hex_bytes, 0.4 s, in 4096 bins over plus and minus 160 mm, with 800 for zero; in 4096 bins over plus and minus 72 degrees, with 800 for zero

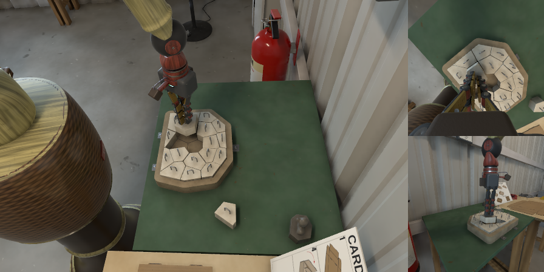R -117 682 588, 0 100 0, 80 0 -60, 3. Base. Camera 780, -7 80 60, 100 9 0

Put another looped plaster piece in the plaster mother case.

7F78098C2800800800FFF800800800
